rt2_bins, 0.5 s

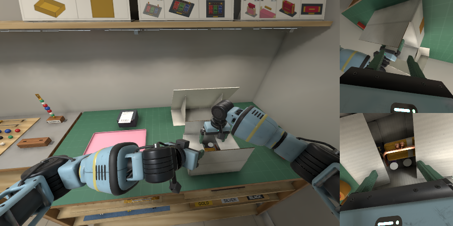R 549 -253 102, 4 -1 -100, -3 100 -1, 110. L 411 -107 225, 56 -58 -59, 57 79 -23, 62. Base. Camera 134 -5 627, 78 -4 -62, -6 -100 0

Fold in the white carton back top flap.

0 128 128 128 128 128 128 0 88 98 110 172 74 104 35 128 128 128
